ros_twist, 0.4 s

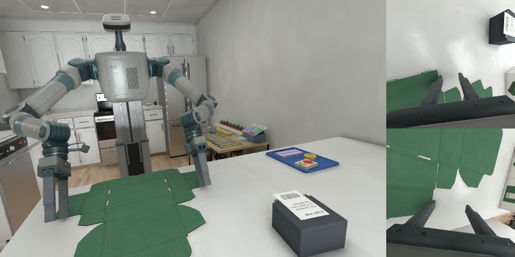R 793 -270 970, 50 -2 -86, 86 -3 50, 94. L 791 205 959, 50 -1 -86, 86 -3 50, 50. Base. Camera 1424 -58 1325, -92 33 -22, 35 93 -6

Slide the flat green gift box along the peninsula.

right_twist: {linear: {x: -0.061, y: 0.002, z: 0.001}, angular: {x: 0.00, y: 0.00, z: 0.00}}
right_gripper: {position: 0.095}
left_twist: {linear: {x: -0.062, y: 0.002, z: 0.000}, angular: {x: 0.00, y: 0.00, z: 0.00}}
left_gripper: {position: 0.050}
cmd_vel: {linear: {x: 0.000, y: 0.000}, angular: {z: 0.000}}
